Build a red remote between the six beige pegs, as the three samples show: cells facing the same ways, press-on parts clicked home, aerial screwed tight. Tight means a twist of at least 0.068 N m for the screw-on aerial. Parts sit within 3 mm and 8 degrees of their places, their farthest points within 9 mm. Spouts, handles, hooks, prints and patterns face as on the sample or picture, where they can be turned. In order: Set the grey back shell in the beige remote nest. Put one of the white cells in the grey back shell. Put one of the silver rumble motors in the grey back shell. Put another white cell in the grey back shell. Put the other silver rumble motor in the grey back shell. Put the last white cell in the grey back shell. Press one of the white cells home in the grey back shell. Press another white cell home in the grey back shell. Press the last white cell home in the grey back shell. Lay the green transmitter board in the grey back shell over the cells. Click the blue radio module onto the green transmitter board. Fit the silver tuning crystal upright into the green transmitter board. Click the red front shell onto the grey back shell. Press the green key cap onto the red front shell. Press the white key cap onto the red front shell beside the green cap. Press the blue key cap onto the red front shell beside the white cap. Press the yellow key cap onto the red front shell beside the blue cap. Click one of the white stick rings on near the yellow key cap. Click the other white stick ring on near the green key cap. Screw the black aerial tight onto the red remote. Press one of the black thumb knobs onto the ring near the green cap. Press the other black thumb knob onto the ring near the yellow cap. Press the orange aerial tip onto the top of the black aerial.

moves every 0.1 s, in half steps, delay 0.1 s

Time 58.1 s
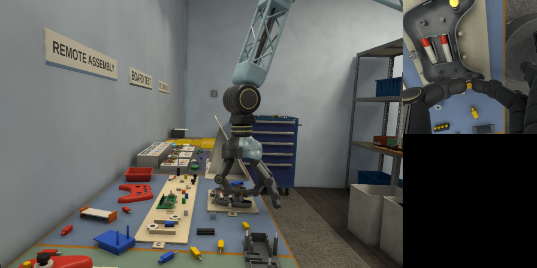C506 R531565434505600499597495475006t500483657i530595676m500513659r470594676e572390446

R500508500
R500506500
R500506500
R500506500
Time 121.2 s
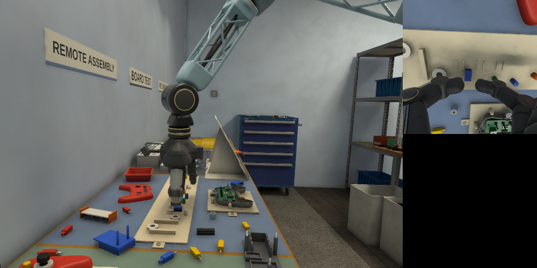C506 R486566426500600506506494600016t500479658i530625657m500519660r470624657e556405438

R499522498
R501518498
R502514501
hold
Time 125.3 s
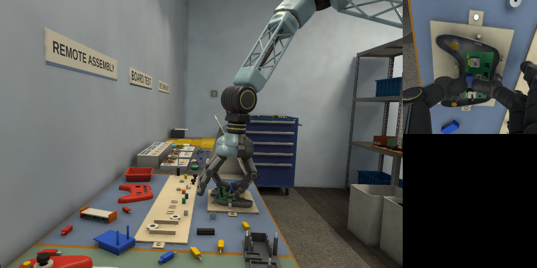C506 R525564449495600499400495500005t500484658i530595676m500513660r470594676e593402473

R500506500
R500504500
R500502500
R501502498
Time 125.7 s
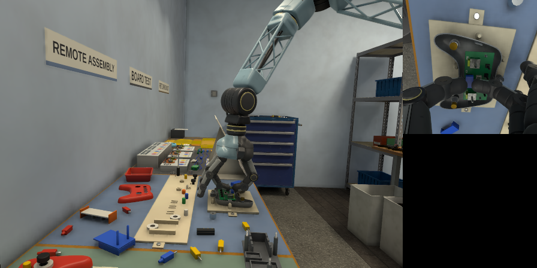C506 R525565449495600500400495500005t500484658i530595676m500513660r470594676e593403473

hold
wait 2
R500504500t500506497i500503499m500491496r500504499
R500508500t500509495m500486493
R500510500i500501499m500485492r500501499
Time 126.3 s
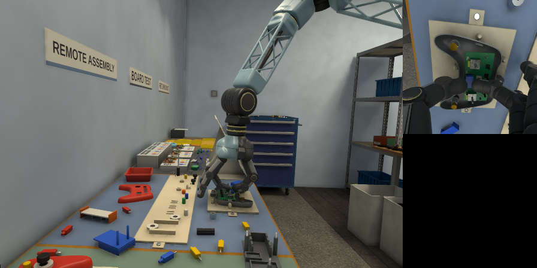C506 R525566449495600500400495500005t500484658i530595676m500513660r470595676e592403473

R500514500i500498500r500498500
R500516500i500498501r500498501
R500518500
hold
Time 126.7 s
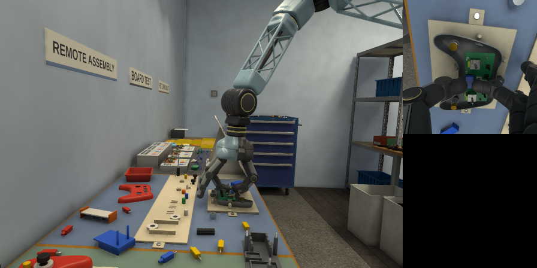C506 R525566449495600500400495500006t500484657i530596676m500513659r470596676e592403473

hold
R500512500t500505498m500492497
R500506500t500500501m500499500
R500502500t500499500m500501500e501504502
R500498500e503502503
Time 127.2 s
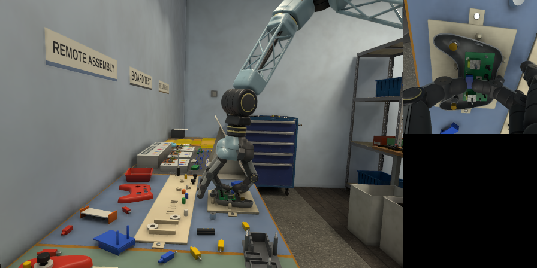C506 R525566449495600500400495500006t500483657i530595676m500513659r470595676e592403473

R501490498t500498500m500502500e508496502
R498480499t500499500i500502499m500501500r500502499e511488499
R495470503t500499500i500515491m500502500r500515491e515484498
R486466511i500520488m500502501r500518489e516486501
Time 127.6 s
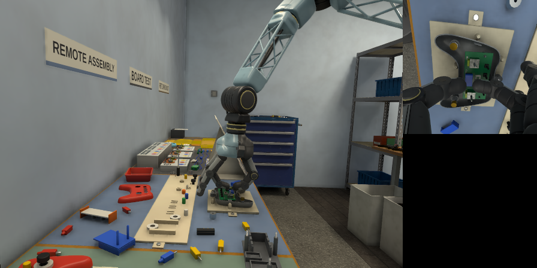C506 R525563449495600500400495500008t500482657i530596676m500514659r470596676e593402473

R465474525500504500500i500519488r500519488e507502506
R443488537500508500500t500499501i500514491r500516489e495522511
R427502549500512500500i500510492r500512491e481540513
R417508555500516500500i500507494e473548513
